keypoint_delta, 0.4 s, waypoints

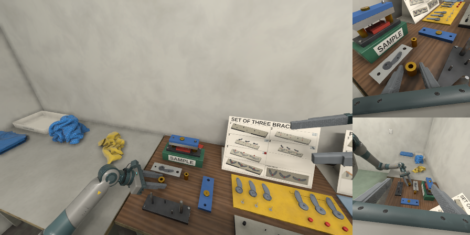R 338 228 287, -88 35 31, 32 -2 95, 128. L -74 618 446, 74 59 32, 40 0 -92, 50. Base. Camera 639, 0 49 87, 100 0 0

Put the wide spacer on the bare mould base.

R500500500500500500500500500 L500502500484500538516500464 B500500500
